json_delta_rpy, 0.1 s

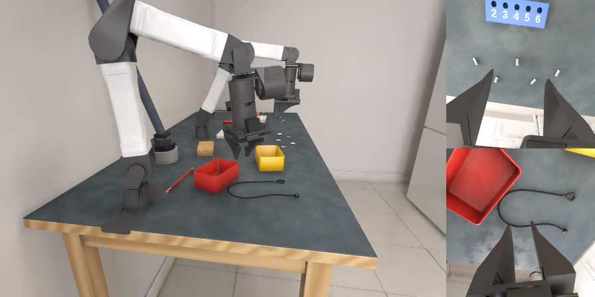R 303 -178 952, 9 6 -99, 85 52 11, 29. L 398 293 968, -4 -2 -100, 2 100 -2, 75. Camera 372 -773 1171, -18 93 -32, 98 18 -2

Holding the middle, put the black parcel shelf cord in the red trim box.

{"right": {"position": {"x": -8.4, "y": -11.1, "z": -8.5}, "rotation": {"roll": -0.9, "pitch": 1.6, "yaw": 1.2}}}
